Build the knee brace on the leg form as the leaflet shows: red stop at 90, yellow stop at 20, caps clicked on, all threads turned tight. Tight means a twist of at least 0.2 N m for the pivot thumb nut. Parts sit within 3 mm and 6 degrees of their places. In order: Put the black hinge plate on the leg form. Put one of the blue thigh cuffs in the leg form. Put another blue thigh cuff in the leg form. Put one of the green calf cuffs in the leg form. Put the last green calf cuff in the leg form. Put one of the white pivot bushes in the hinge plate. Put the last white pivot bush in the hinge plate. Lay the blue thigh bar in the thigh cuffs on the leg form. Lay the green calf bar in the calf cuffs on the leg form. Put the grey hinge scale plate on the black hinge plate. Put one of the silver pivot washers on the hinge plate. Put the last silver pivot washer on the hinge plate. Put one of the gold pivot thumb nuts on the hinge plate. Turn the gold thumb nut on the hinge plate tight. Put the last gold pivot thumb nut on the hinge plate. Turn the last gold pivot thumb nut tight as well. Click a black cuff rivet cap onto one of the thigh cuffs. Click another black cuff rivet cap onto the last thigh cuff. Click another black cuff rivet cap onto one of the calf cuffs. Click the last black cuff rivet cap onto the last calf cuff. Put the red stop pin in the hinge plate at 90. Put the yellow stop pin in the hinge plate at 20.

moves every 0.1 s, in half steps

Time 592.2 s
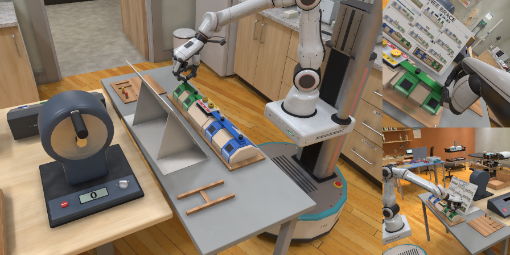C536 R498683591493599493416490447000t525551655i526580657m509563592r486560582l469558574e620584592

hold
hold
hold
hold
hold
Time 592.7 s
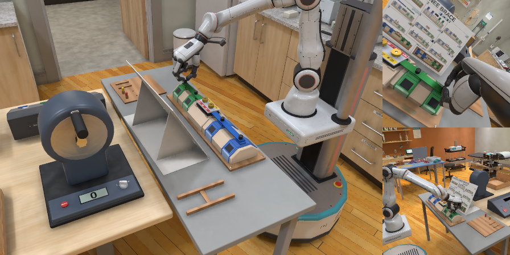C536 R498683591492599493416490447000t525551655i526580657m509563592r486560582l469558574e620584593

R502502501502500501500t500505498i501495497
R503506500504498501500t500506497i501494496m500501499r499501499l500501499
R501508498t500507497m500501498r499501498
R500508500500500500500i501493497m500501498l500501498
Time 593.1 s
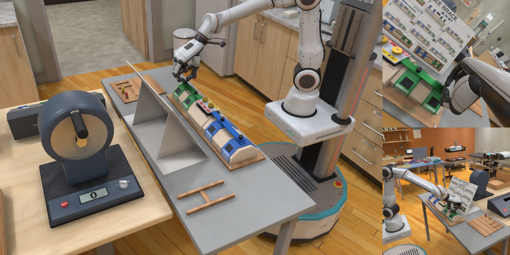C536 R498684591492600495416490446000t524551654i526580657m509564590r485561581l469559573e620584592

R502510501
R502514501t500509497i502491496m500500499
R500516500t500510496i502490495r500501499
R500518500t500511495i502488494
Rt500513495i502487493
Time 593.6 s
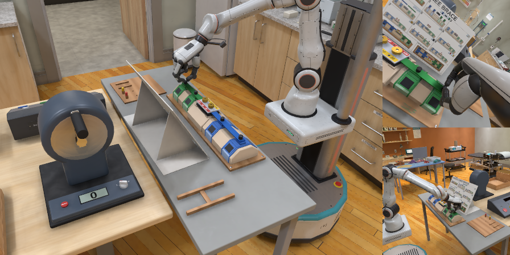C536 R498685591492599494416490447000t524551654i526580657m509564589r485561580l469559572e620584593

Rt502514494i503486493
hold
hold
R502510501
R503504500t501511496i501489495
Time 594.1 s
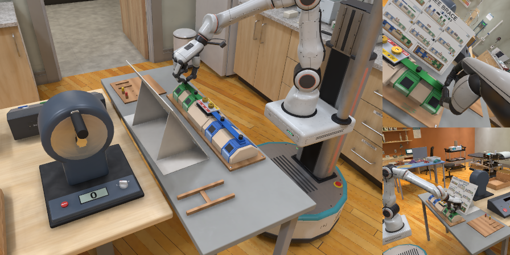C536 R498685591492599494416490447000t525551654i527580657m509564589r486561579l469559572e620584593

Rt500504499i500496499
Rt500499500i500501500
Rt501498500
Rt500497500i500502500
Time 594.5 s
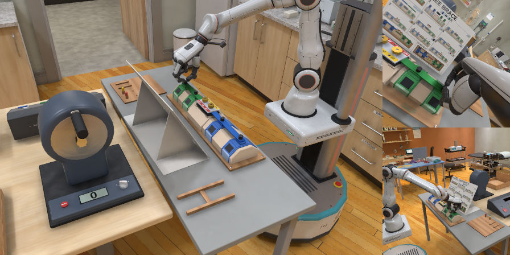C536 R498685591492600494416490447001t525550654i527580656m509564589r486561579l469559572e620584593

Rt500497500i500503500
R500502500i500504501
Rt500500499i500503500
Rt500501500i499503500m500499503r500499502l500499502
